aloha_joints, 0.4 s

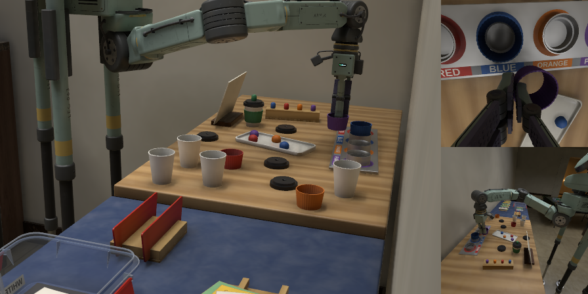R joints 32 107 -92 85 104 -95 52, 782 85 86, 0 -12 -99, 0 -99 12, 1. Torso joints 599. Base. Camera 917 -1405 445, -28 91 -30, 95 30 3
[0.554, 1.875, -1.612, 1.476, 1.808, -1.657, 0.910, 0.01, 0.599, 0.000, 0.000, 0.000]

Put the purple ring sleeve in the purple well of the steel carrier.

[0.629, 1.864, -1.618, 1.306, 1.770, -1.683, 0.665, 0.00, 0.599, 0.000, 0.000, 0.000]
